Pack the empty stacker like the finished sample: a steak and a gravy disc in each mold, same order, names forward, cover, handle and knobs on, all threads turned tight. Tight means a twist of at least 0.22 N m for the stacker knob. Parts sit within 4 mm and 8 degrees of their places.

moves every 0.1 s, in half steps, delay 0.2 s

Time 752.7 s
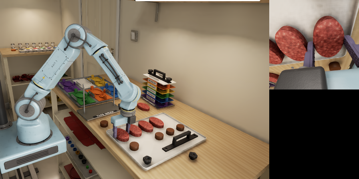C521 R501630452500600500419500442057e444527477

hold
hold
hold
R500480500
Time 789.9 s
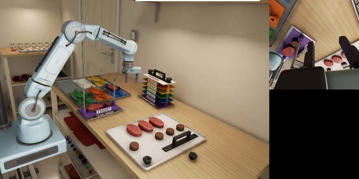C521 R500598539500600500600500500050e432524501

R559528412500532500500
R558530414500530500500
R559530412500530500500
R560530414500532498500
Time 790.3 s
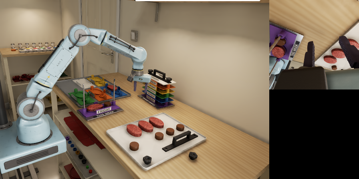C521 R513604520500600500597501475050e440528496

R558530414498532498500
R559530410500532500500
R561530411500532500500
R559530412500530500500
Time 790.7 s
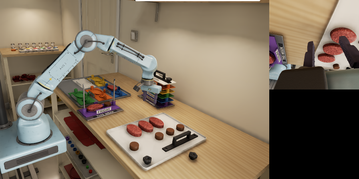C521 R526611500500600500588500453050e450534491

R559532412500532500500
R559532410500532500500
R557530412500530500500
R549524427500526498500
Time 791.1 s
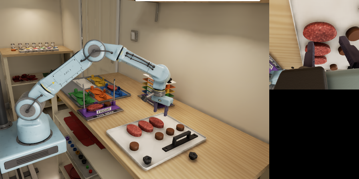C521 R539617481500600500575501434050e462544484

R538520442500522498500
R521512470
R507504489500504500500
hold
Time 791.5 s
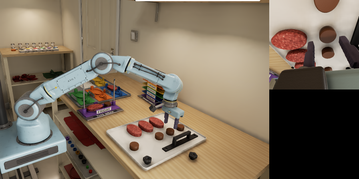C521 R550623465500600500560500420050e471556476

hold
R498514500e501502510
R494526501
R496530498
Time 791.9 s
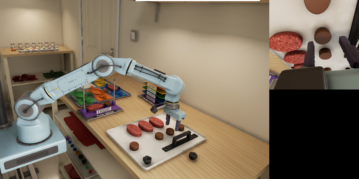C521 R551623464500600500559500419050e472557475

R500524496
R502514498
hold
hold
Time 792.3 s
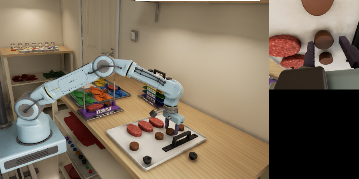C521 R551629463500600500559500419050e473558476

R500500500498500500483
hold
hold
hold
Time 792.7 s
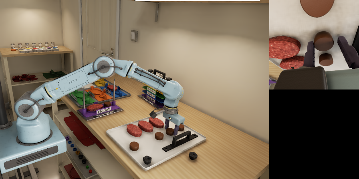C521 R551629463500600500559500419042e473559476

R500500500500500500492
hold
hold
hold
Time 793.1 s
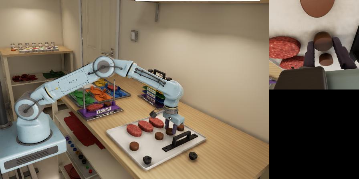C521 R551629463500600500559500419037e473559476

R500480500
R500460500
R500452498
R500460500
R500478500
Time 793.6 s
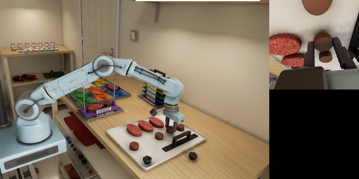C521 R551625463500600499559500419037e472557476

R500492500
hold
hold
R485490532500510500500
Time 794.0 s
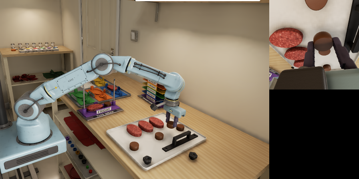C521 R551620463500600500559500419037e471556476

R468482563500524500500
R456474583500530500500
R452476587500534500500
R453474589500534500500
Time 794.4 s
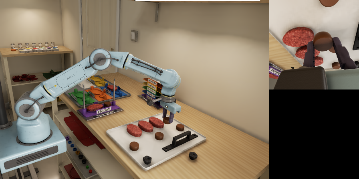C521 R546617472500600500549500413037e468552480

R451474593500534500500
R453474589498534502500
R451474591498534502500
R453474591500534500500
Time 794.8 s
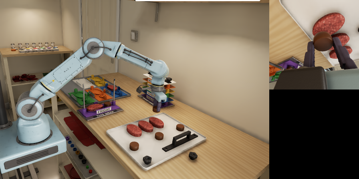C521 R535612491500600500525500403037e458542493

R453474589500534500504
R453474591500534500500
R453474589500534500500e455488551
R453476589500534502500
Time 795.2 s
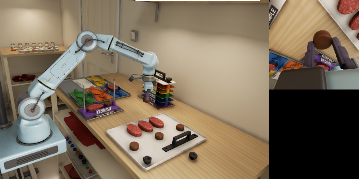C521 R525606511500600500499500400036e447536504

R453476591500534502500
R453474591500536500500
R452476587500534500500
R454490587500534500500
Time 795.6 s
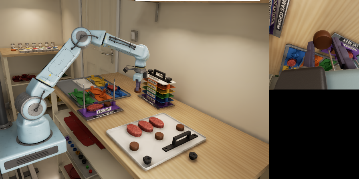C521 R514600531500600500473500404036e437534514

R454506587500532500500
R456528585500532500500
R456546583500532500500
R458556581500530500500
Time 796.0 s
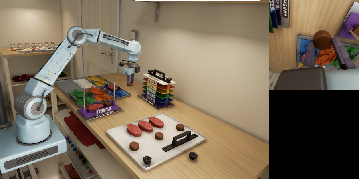C521 R504600550500600500450500414036e429534522

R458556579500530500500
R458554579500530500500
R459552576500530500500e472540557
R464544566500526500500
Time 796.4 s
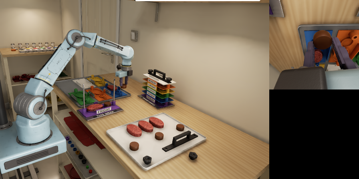C521 R494611567500600500431500428036e423539534

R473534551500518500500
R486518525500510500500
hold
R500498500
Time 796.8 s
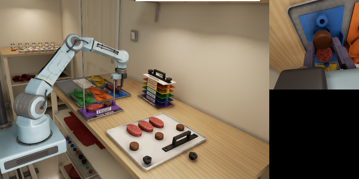C521 R487620580500600500420500440036e418547544

hold
R500502500
R498516498
R496532498
R498534500
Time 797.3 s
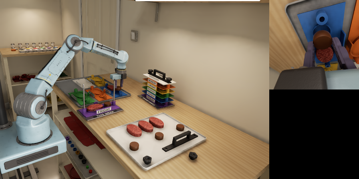C521 R487620580500600500419500441036e417547544

R500526498500500500510
hold
hold
R500500500
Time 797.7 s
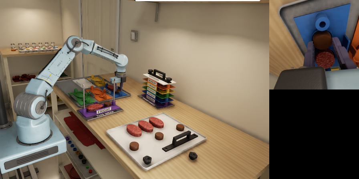C521 R487627580500600500419500441036e418549546

hold
hold
R502470502
R498446504
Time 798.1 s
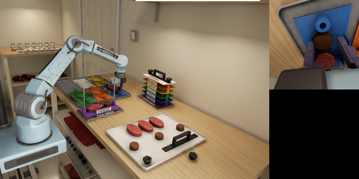C521 R487627580500600500419500441046e418549546

R474454503
R444480504500500500465
R424496506
R418504506
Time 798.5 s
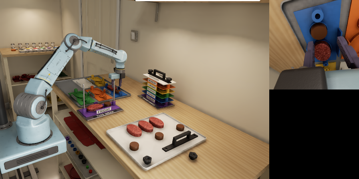C521 R483619581500600500419500441046e415546544

R430510505
R450510503
R476506500
R492502501
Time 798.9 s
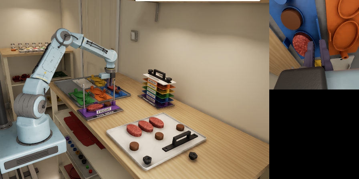C521 R467620582500600500419500441011e403540542

hold
hold
R498520500
R498540500
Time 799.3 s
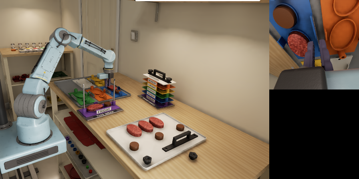C521 R465621582500600500419500441011e401539542

R498542500
R498532498
R498518498
R498506500
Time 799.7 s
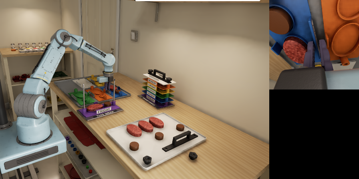C521 R465628582500600500419500441011e402541544

R500500500
R500500500500500500489
hold
hold
hold
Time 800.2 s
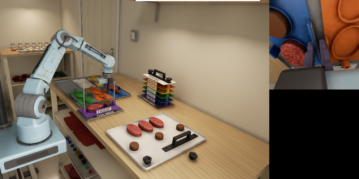C521 R465629582500600500419500441010e402542545

hold
hold
R500480500
R500460500
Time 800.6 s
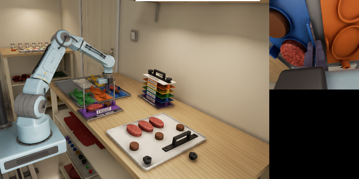C521 R465629582500600500419500441003e402542545

R500452500
R500458500
R500474502
hold
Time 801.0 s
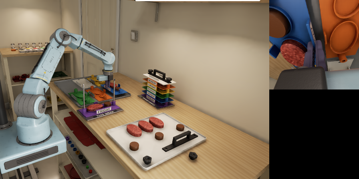C521 R465623582500600500419500441003e401539543

R500498500
hold
hold
hold
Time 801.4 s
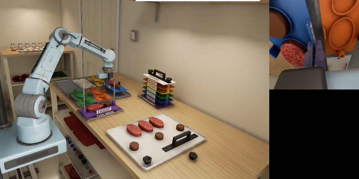C521 R465620582500600500419500441003e401538542

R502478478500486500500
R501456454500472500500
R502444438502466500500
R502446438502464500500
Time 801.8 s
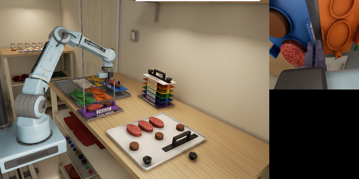C521 R465617579500600499424499435003e401537540

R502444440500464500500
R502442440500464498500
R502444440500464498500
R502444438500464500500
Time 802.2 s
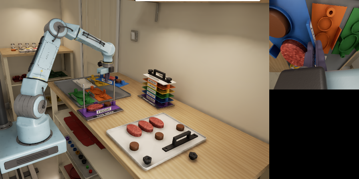C521 R465605565500600500444500417004e401526526

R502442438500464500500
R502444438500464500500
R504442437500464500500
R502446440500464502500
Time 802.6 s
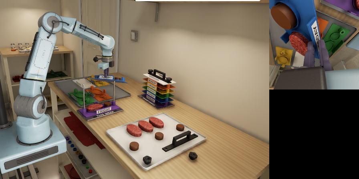C521 R466593551500600500468500405007e400518512

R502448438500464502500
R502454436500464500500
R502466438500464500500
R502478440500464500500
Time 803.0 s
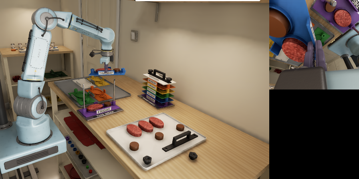C521 R466582537500600500495500400003e399512498

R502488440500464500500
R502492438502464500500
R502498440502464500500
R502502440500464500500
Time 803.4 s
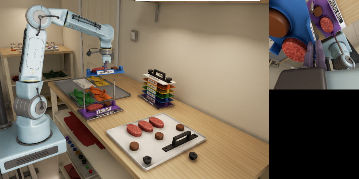C521 R467578524500600500523500403003e397510488

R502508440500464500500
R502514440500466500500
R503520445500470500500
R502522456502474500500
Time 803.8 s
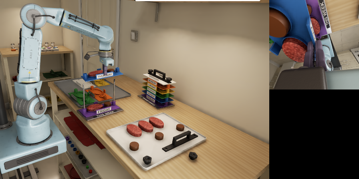C521 R468579511500600500549500413003e396509480

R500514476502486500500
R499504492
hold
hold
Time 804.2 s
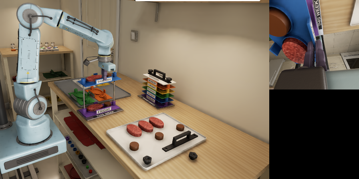C521 R468583503500600500561500421003e395508476

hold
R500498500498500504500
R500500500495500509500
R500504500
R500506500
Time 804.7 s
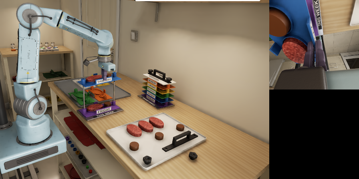C521 R468583503500600500561500421003e395508477

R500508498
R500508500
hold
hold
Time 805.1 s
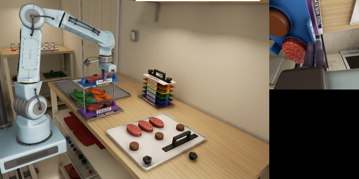C521 R468584503497600498561500421003e396509479

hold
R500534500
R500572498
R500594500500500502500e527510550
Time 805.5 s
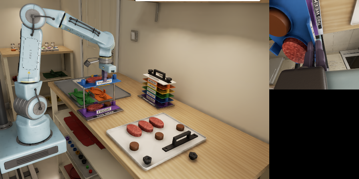C521 R468585503497600498561500421003e396509479

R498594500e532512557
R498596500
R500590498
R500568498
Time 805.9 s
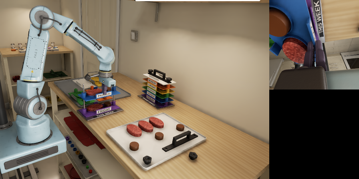C521 R468606503496600498561500421003e402511489

R500544500500500500510
R498520500500500500506
hold
hold
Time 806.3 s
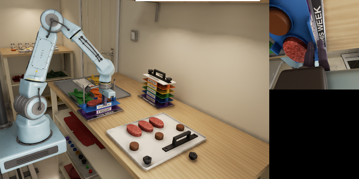C521 R468619503497600497561500421012e409514497

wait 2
R500498500
R498492502
R498466502
R500438500
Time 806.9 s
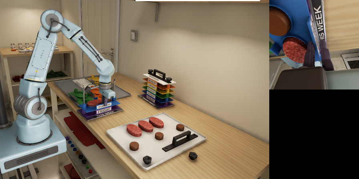C521 R468619503497600498561500421012e409514498

R509426493500508498500
R521424486502518496540
R534432475504530496540
R543442466504540496540
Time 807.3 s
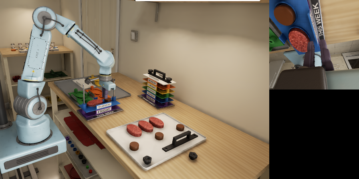C521 R469606502498600498558500418012e404511491

R556478456502552498540
R563514447500560500534e551522549
R567538443498564500500
R569546443498564500500
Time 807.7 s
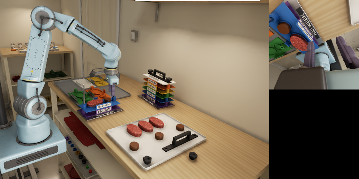C521 R479597494500600500528500404051e404511488

R568548441500564500500
R569550443500564498500
R565548443500564498500
R565548443500564500500
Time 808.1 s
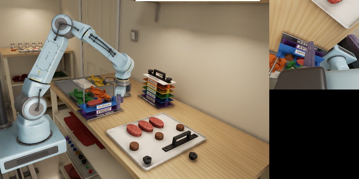C521 R494607482499600500479500402065e421519500

R566548441500564500500
R565546443498562498500
R556540452500552498500
R541532466500540500500e555550503
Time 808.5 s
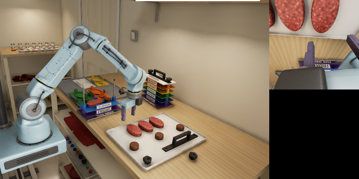C521 R508617469500600500436500423065e441531504

R522516480500524500500
hold
hold
hold
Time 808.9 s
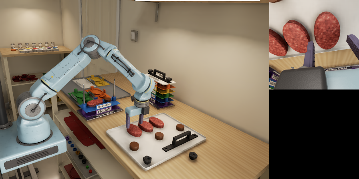C521 R516623463500600500419500442064e453542505

hold
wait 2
R500498500
hold
hold
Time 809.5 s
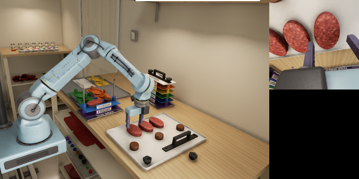C521 R516623463500600500419500441065e453542505

hold
R498518500
R498534500
R498536500
R498526498
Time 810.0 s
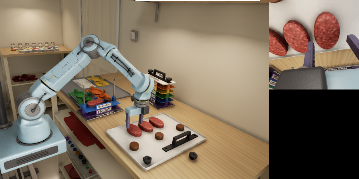C521 R516624463500600500419500441065e453542505

R498514498
hold
hold
R500500500500500500487
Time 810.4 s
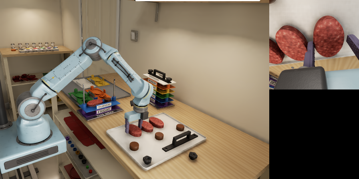C521 R516630463500600500419500441065e455544505

hold
hold
hold
hold
